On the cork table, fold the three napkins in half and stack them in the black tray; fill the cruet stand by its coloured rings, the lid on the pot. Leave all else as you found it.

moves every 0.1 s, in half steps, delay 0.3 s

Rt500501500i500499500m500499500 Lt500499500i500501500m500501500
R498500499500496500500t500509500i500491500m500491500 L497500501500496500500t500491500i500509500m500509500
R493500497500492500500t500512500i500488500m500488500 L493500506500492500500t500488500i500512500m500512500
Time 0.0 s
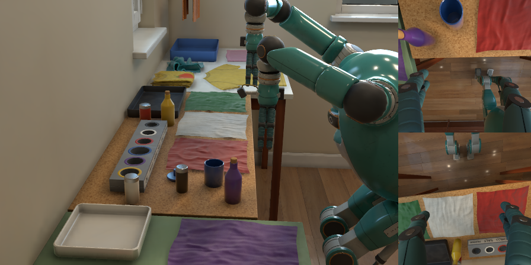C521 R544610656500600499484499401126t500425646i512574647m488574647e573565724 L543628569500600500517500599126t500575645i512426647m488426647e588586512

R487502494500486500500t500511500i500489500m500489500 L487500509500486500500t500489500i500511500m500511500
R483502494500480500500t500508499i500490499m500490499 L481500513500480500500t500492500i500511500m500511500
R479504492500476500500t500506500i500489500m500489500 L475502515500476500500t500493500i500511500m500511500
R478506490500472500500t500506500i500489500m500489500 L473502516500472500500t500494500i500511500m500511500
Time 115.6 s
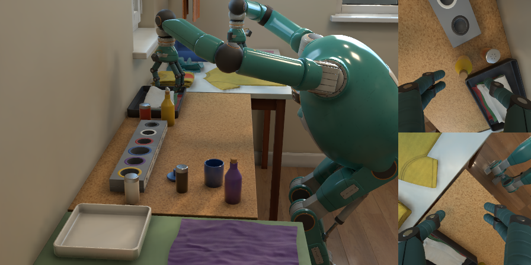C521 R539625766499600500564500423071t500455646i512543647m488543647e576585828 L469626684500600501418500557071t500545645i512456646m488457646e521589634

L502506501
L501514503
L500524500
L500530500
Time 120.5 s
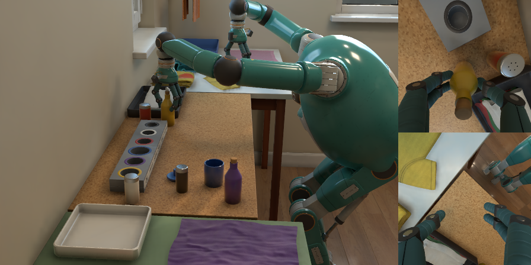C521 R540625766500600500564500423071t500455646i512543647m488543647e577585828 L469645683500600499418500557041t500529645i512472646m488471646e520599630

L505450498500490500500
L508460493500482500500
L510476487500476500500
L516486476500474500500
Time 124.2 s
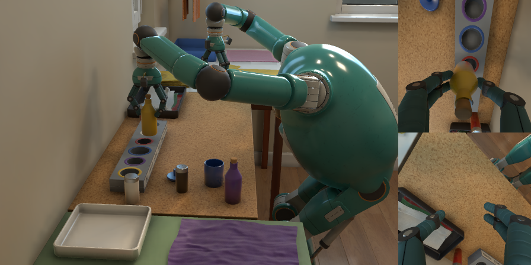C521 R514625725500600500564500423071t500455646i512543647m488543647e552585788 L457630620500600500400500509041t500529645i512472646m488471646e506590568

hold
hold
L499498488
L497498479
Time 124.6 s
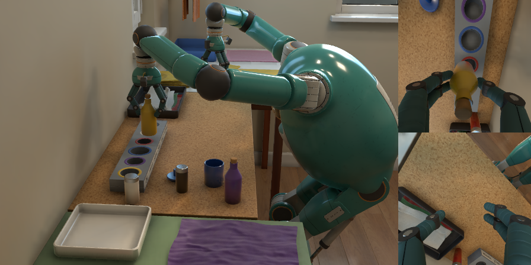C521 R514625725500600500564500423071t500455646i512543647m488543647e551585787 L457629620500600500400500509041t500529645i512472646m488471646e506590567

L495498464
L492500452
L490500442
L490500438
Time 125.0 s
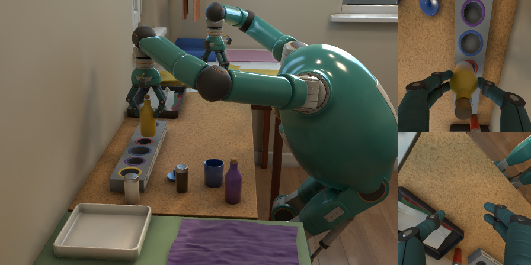C521 R514625725500600500564500423071t500455646i512543647m488543647e551585787 L457629617500600500400500509041t500529645i512472646m488471646e506590566

L492500438
L492500438
L490500438
L490500438
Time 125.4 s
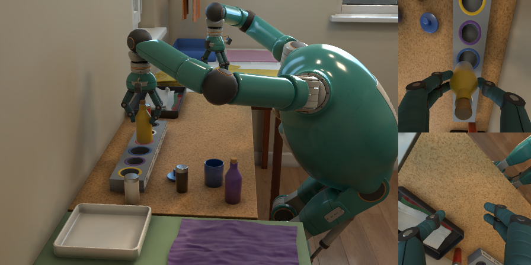C521 R514625725500600500564500423071t500455646i512543647m488543647e551585787 L454630604500600500400500509041t500529645i512472646m488471646e510591560

L492500438
L492500437
L491502436
L490504438
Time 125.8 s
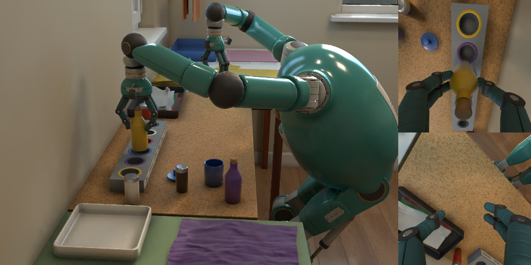C521 R514625725500600500564500423071t500455646i512543647m488543647e551585787 L452630591500600500400500509041t500529645i512472646m488471646e514592555

L491506440
L492508438
L493510444
L494510451
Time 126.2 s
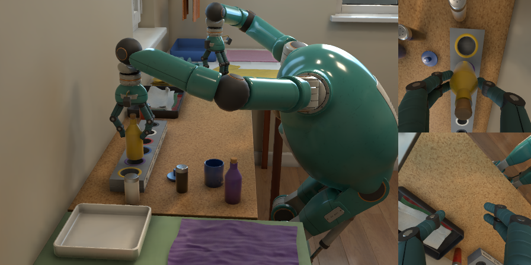C521 R514625725500600500564500423071t500455646i512543647m488543647e551585787 L450631577500600500400500509041t500529645i512472646m488471646e517592552

L496506463
L498504472
L498502486
L500500496
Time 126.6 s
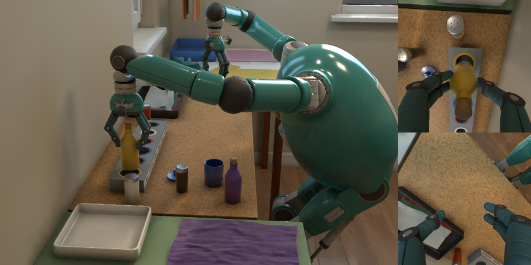C521 R514625725500600500564500423071t500455646i512543647m488543647e551585787 L448633565500600500400500509041t500529645i512472646m488471646e519593550

hold
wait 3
L499498502
hold
hold
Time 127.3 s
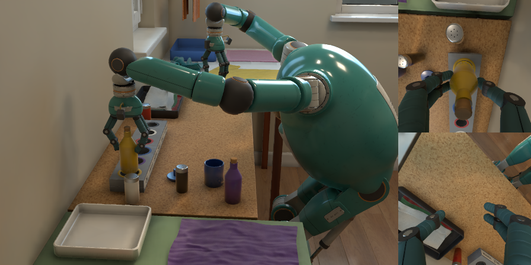C521 R514625725500600500564500423071t500455646i512543647m488543647e551585787 L448634562500600500400500509041t500529645i512472646m488471646e519594549

hold
L501500503
L502502505499500502500
L502504505e504494497
L501506503
L499508502
L500510500
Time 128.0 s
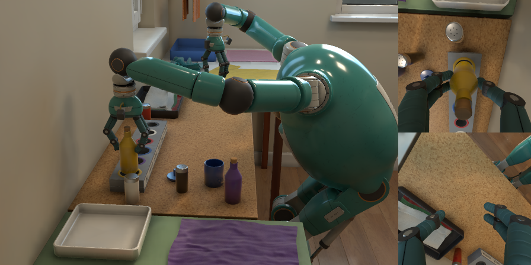C521 R514625725500600500564500423071t500455646i512543647m488543647e551585787 L448634563500600500400500509041t500529645i512472646m488471646e519594549

L500510500
L500510500
L500510500
L500510500
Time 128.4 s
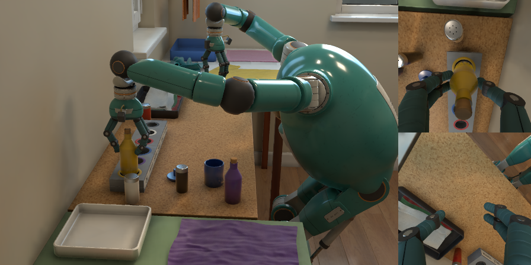C521 R514625725500600500564500423071t500455646i512543647m488543647e551585787 L448636564500600500400500509041t500529645i512472646m488471646e520593548

L500508500
L500508500
L500508500
L500510500
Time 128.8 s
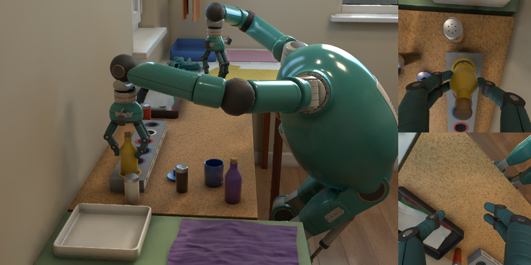C521 R514625725500600500564500423071t500455646i512543647m488543647e551585787 L448639563500600500400500509041t500529645i512472646m488471646e520594548

L502510501
L502508501
L500498500
hold
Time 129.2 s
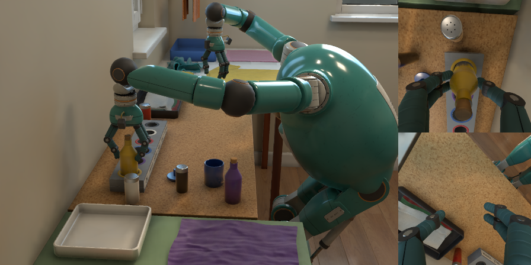C521 R514625725500600500564500423071t500455646i512543647m488543647e551585787 L448641563500600500400500509041t500529645i512472646m488471646e520595548

hold
hold
hold
hold
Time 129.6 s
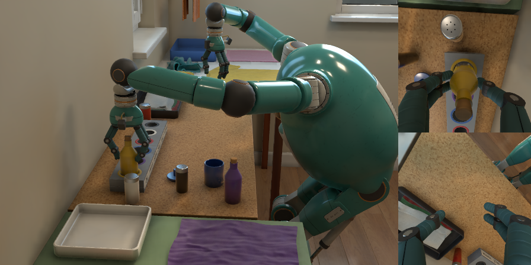C521 R514625725500600500564500423071t500455646i512543647m488543647e551585787 L448641563500600500400500509041t500529645i512472646m488471646e520595548

L502500501t500485496i500511498m500512497
Lt500497500i500503500m500503500
Lt500501500i500499500m500499500
Lt500502500i500498500m500498500
Lt500503500i500497500m500496500
Lt500505500i500494500m500495500
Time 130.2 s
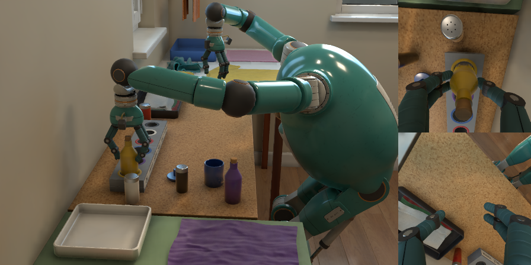C521 R514625725500600500564500423071t500455646i512543647m488543647e551585787 L448641563499600500400499509042t500530645i512471647m488470647e520595547

Lt500509500i500491500m500492500
hold
hold
hold
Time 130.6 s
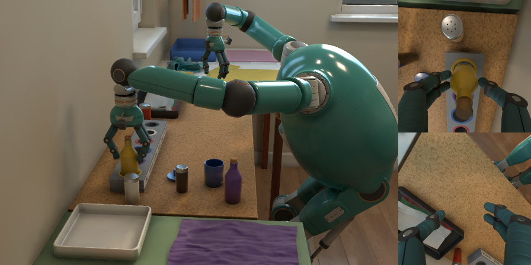C521 R514625725500600500564500423071t500455646i512543647m488543647e551585787 L448641564500600500400500509051t500535646i512467647m488466647e520595548

hold
Li500499500m500499500
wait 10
L498490499
L498478499
L500464500
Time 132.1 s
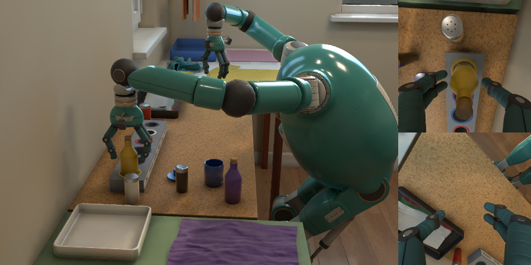C521 R514625725500600500564500423071t500455646i512543647m488543647e551585787 L448641564500600500400500509064t500541645i512460647m488460647e520595547

L501454498
L501446498
L504442497501500503500
L517446497501500507500
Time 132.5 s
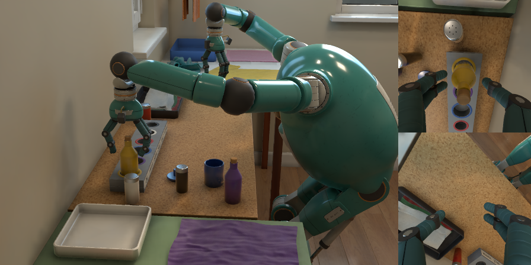C521 R514625725500600500564500423071t500455646i512543647m488543647e551585787 L448635563500600500400500509064t500541645i512460647m488460647e520594548

L533456491501500512500
L548476487
L557496487500500500500
L560504486500500496500
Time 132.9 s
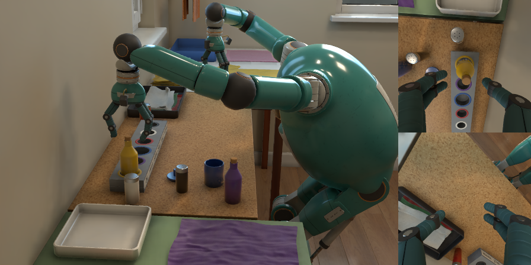C521 R514625725500600500564500423071t500455646i512543647m488543647e551585787 L450624563496600501401496509064t500541645i512460647m488460647e520590549

L560506486500500496500
L560508486500500496500
L557512487500500496500
L554522488
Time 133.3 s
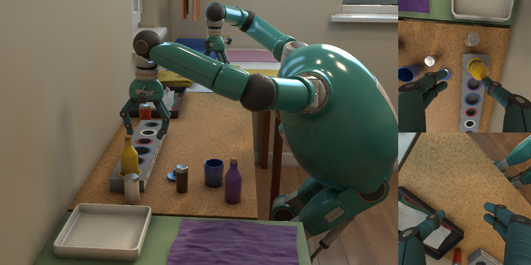C521 R514625725500600500564500423071t500455646i512543647m488543647e551585787 L463622559495600500401495509064t500541645i512460647m488460647e532589541

L550532488500500496500
L545540490
L538546494502500496500
L531546495
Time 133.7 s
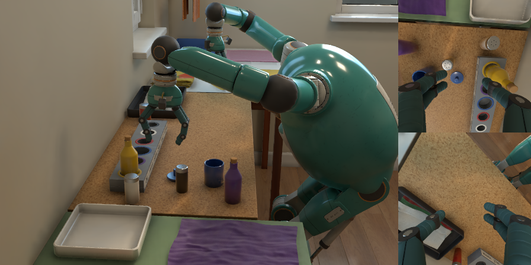C521 R514625725500600500564500423071t500455646i512543647m488543647e551585787 L475626557497600500400497509064t500541645i512460647m488460647e543588535

L524544496499500497500
L517534497
L512524497501500498500
L507512499
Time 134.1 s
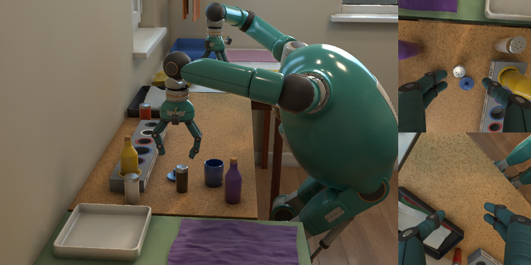C521 R514625725500600500564500423071t500455646i512543647m488543647e551585787 L483636555499600500400499509064t500541645i512460647m488460647e553587532

hold
hold
L500506500t500496500i500504500m500504500
L498514499t500495500i500505500m500505500
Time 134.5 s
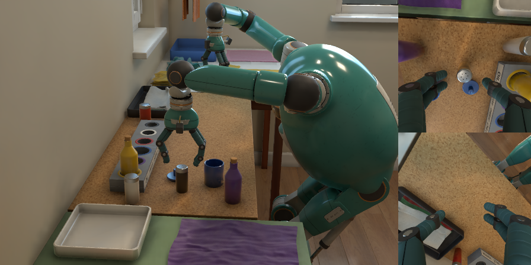C521 R514625725500600500564500423071t500455646i512543647m488543647e551585787 L485640555500600500400500509064t500541645i512460647m488460647e556586531

L498524499t500495500i500505500m500505500
L498528499i500502500m500502500
L500530500t500491498i500507499m500507499
L500530500t500497500i500503500m500503500
L500524500t500501500i500500501m500501500
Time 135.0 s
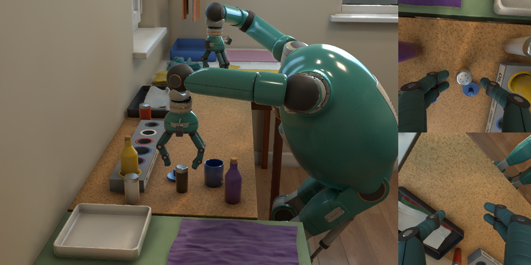C521 R514625725500600500564500423071t500455646i512543647m488543647e551585787 L485643555500600500400500509056t500537646i512464647m488464647e556586531

L500516500i500498501m500498501
L498508499m500498500
hold
hold
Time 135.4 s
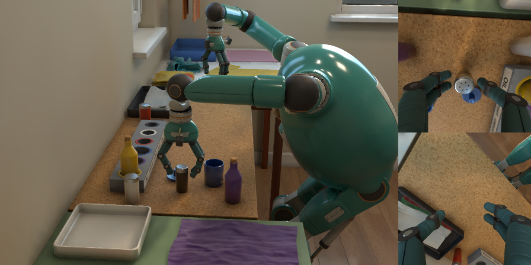C521 R514625725500600500564500423071t500455646i512543647m488543647e551585787 L485649555500600500400500509048t500533645i512468647m488468646e556587531

hold
Lt500495500i500506499m500505500
hold
Lm500505500
Lt500496500i500505500m500505500
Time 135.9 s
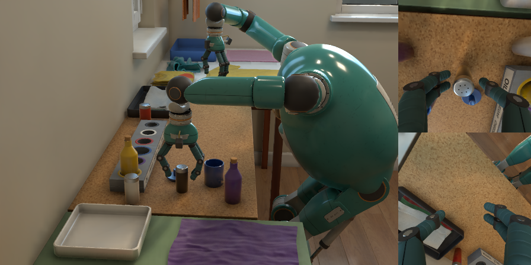C521 R514625725500600500564500423071t500455646i512543647m488543647e551585787 L485650554500600500400500509052t500535645i512467647m488466646e555587531

Lt500496500m500505500
Lt500496500i500504500m500505500
Lt500496500i500504500m500505500
Lt500496500i500504500m500505500
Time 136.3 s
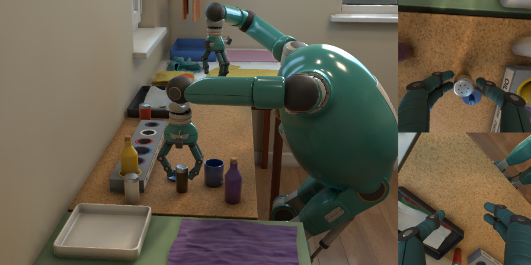C521 R514625725500600500564500423071t500455646i512543647m488543647e551585787 L485650554500600500400500509039t500529645i512473646m488472647e555587531

Lt500496500i500504500m500505500
Lt500496500i500504500m500505500
Lt500499500i500501500m500501500
Lt500493497i500505498m500505498
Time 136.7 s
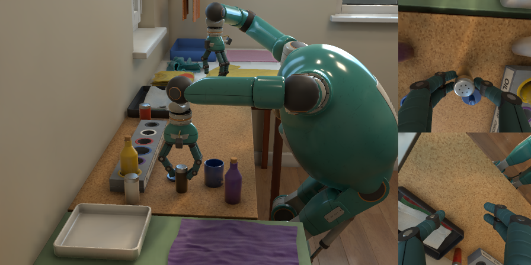C521 R514625725500600500564500423071t500455646i512543647m488543647e551585787 L485650554500600500400500509030t500525645i512478646m488478647e555587531

Lt500485495i500510497m500510496
Lt500481493i500514495m500514495
Lm500514495
Lt500482493i500515495m500515495
hold
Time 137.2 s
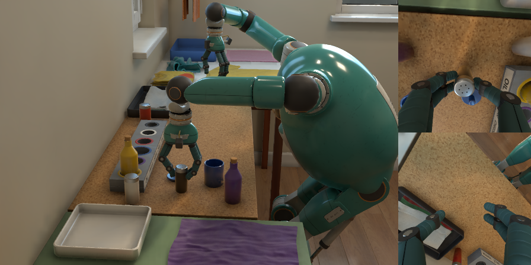C521 R514625725500600500564500423071t500455646i512543647m488543647e551585787 L485650554500600500400500509026t500522645i512479646m488480646e555587531

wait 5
L502486501
L502470501
L501454503e501504498
L499444511e494506499
L494452537
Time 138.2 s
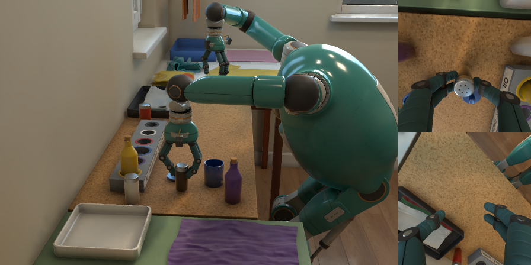C521 R514625725500600500564500423071t500455646i512543647m488543647e551585787 L485648554500600500400500509025t500522645i512479646m488480646e556587531

L491466562
L486478575
L485486579
L485494579
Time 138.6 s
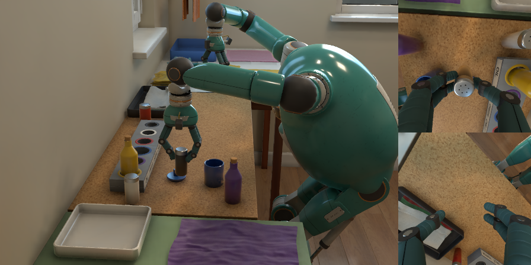C521 R514625725500600500564500423071t500455646i512543647m488543647e551585787 L484638560500600500400500509025t500522645i512479646m488480646e554587532

L483496578
L480498579
L479500581
L478500578
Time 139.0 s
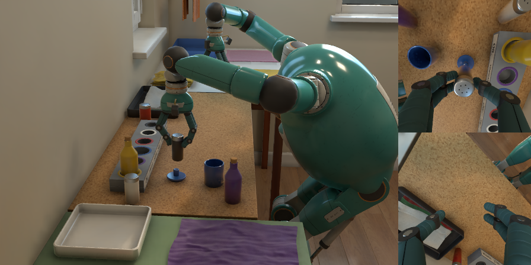C521 R514625725500600500564500423071t500455646i512543647m488543647e551585787 L481635577500600500400500509025t500522645i512479646m488480646e543588535

L479500576e443504535
L477498576e443500541
L476498579e443500546
L477500577
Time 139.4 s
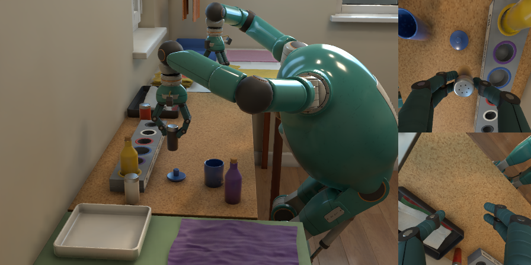C521 R514625725500600500564500423071t500455646i512543647m488543647e551585787 L477635594500600500400500509025t500522645i512479646m488480646e530591541

L477500577
L475500577
L475500577
L475500577
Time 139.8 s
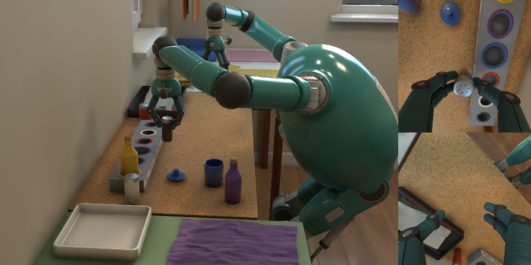C521 R514625725500600500564500423071t500455646i512543647m488543647e551586787 L472635611500600500400500509025t500522645i512479646m488480646e517591552

L475500577
L476500575
L476502575
L475504577
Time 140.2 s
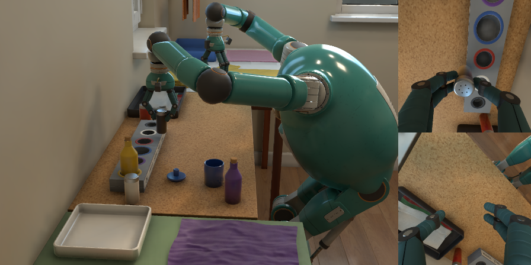C521 R514625725500600500564500423071t500455646i512543647m488543647e551586787 L466635628500600500400500509025t500522645i512480646m488480646e506592565

L474508574
L476510568
L478512560
L482510547
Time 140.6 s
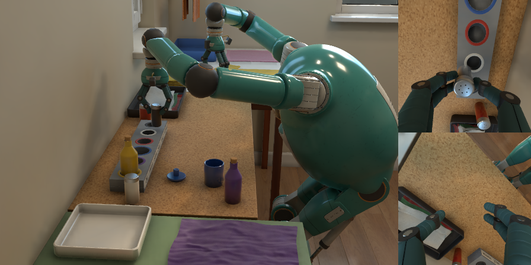C521 R514625725500600500564500423071t500455646i512543647m488543647e551586787 L461636645500600500400500509025t500522645i512480646m488480646e499593580

L488506534
L494502517
hold
L500500500
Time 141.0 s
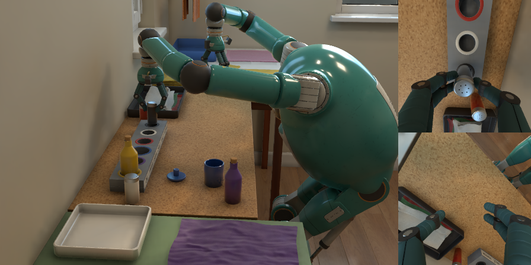C521 R514625725500600500564500423071t500455646i512543647m488543647e551586787 L457638657500600500400500509025t500522645i512480646m488480646e495594594

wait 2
L500502500
L501506498
L501508498
L501510498
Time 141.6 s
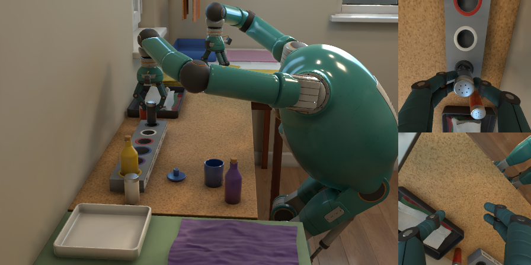C521 R514625725500600500564500423071t500455646i512543647m488543647e551586787 L456639658500600500400500509025t500522645i512480646m488480646e495594596

L500510500
L500510500
L500510500
L500510500
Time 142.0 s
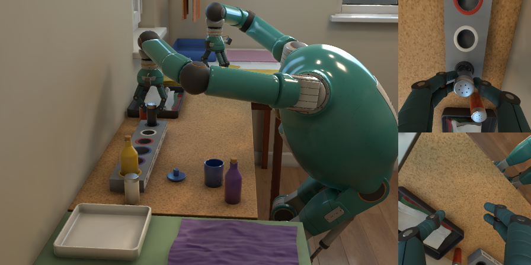C521 R514625725500600500564500423071t500455646i512543647m488543647e551586787 L457641658500600500400500509025t500522645i512480646m488480646e495595595

L500510500
L500510500
L500510500
L500510500e499498497
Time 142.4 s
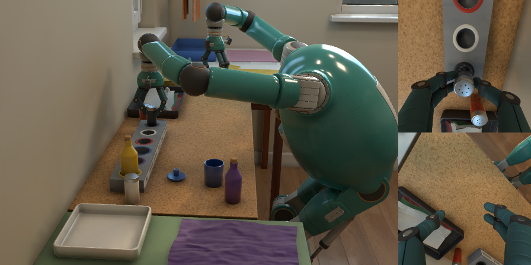C521 R514625725500600500564500423071t500455646i512543647m488543647e551586787 L457643658500600500400500509025t500522645i512480646m488480646e494596595

L500510500
L500510500
L500510500
L500510500
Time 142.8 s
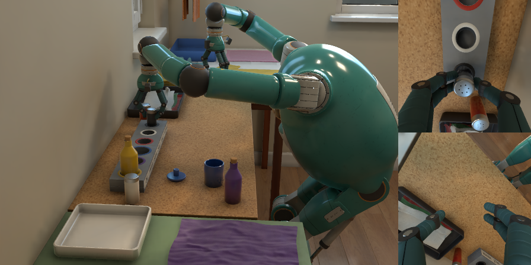C521 R514625725500600500564500423071t500455646i512543647m488543647e551585787 L456645658500600500400500509025t500522645i512480646m488480646e494597595

L500500500
hold
hold
R500500500
hold
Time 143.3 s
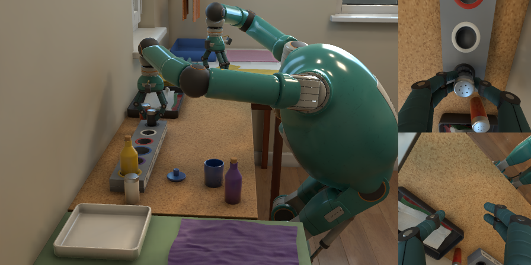C521 R514625725500600500564500423071t500455646i512543647m488543647e551585787 L457646658500600500400500509025t500522645i512480646m488480646e494597594

hold
Lt500491497i500508498m500507498
Lt500501500i500501500m500501500
Lt500501500i500499500m500499500
Lt500502500i500497500m500497500
Lt500503500i500496500m500496500
Lt500508500i500491500m500490500
Lt500513500i500487500m500485500
Lt500510500i500489500m500488500
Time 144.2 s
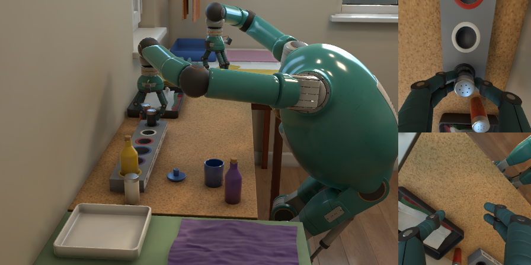C521 R514625725500600500564500423071t500455646i512543647m488543647e551585787 L457646658500600500400500509029t500525645i512478646m488479646e494597594

Li500493500
hold
Lt500501500
hold
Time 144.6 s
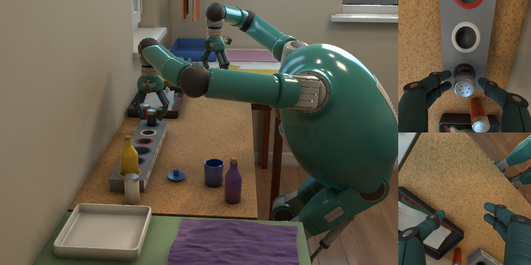C521 R514625725500600500564500423071t500455646i512543647m488543647e551585787 L457646658500600500400500509052t500536645i512467646m488466647e494597594

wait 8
L500492500
L502482501
L502468501
L499462502
L498466508500506500500
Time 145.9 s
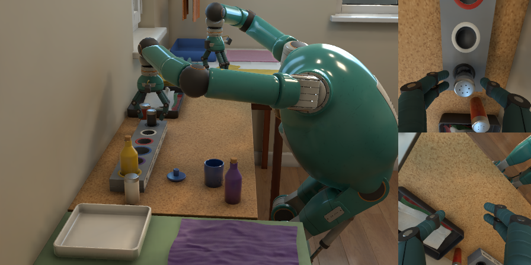C521 R514625725500600500564500423071t500455646i512543647m488543647e551585787 L456645658500600500400500509057t500538645i512464646m488464646e494597595

L499474517500516500500
L494482532500522500500
L490490544500522500500
L489496550499522502500
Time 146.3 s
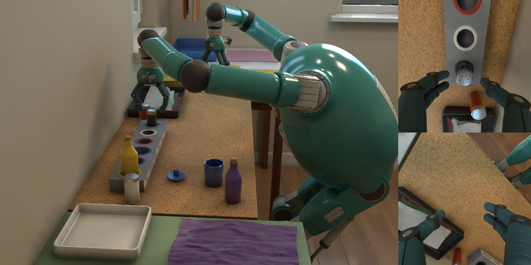C521 R514625725500600500564500423071t500455646i512543647m488543647e551585787 L456638659500600500401500511057t500538645i512464646m488464646e495593596

L488498549499522502500
L488500549500526500500
L486502549500528500500
L485506546500530500500
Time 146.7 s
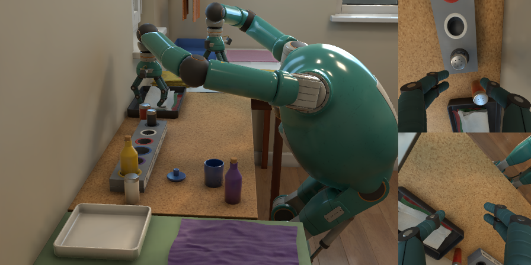C521 R514625725500600500564500423071t500455646i512543647m488543647e551585787 L455636667500600500404500527057t500538645i512464646m488464646e494592606

L484508543499530502500
L485510541499528502500
L486510538500524500500
L489508528502518501500
